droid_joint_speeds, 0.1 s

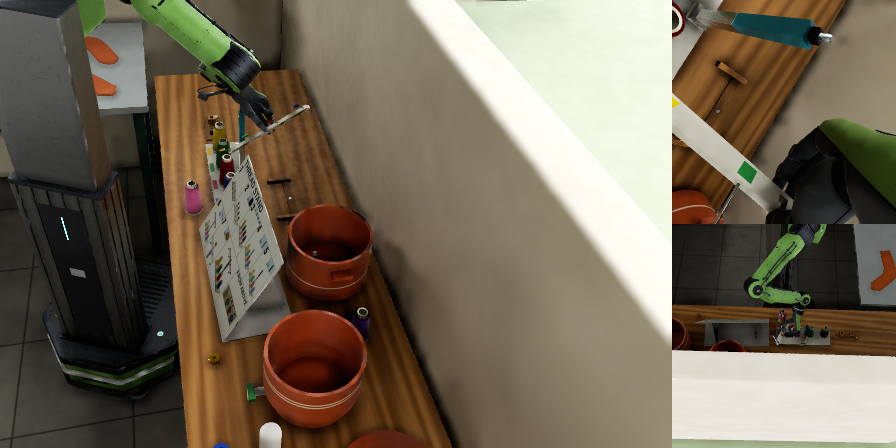R joints -49 62 128 -96 29, 151 -497 288, -56 -70 -44, 80 -32 -51, 16, tips 16 32 124, 24 62 125, 7 63 125, -10 42 56. Torso joints 921. Camera -1272 -866 1316, 72 7 -69, 18 -98 9

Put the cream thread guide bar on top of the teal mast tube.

[0.47, -0.28, 0.51, -0.39, -0.33, 0.99, 0.000, 0.000, 0.000, 0.000, 0.000, 0.000, 0.000, 0.000, 0.000, 0.000, 0.000, 0.000, 0.000]
